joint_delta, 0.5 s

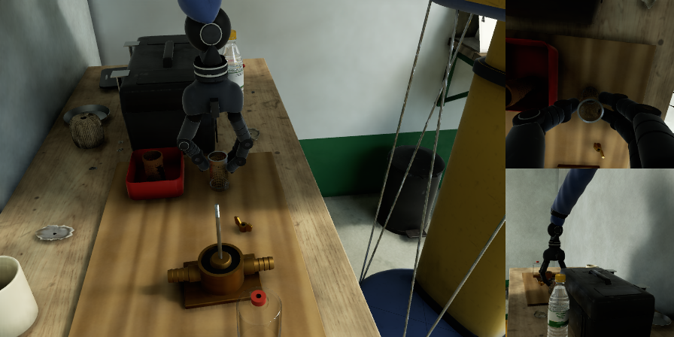R joints 92 34 -124 112 -59 -11 4, 630 -169 76, -1 0 -100, -95 33 0, 31, tips 0 -28 176, 15 25 178, -15 26 177. Torso joints 924. Camera 892 490 531, -38 -74 -56, -88 47 -1

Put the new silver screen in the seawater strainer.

R549503519533468538526485t500508498i500493498m500493498 T495
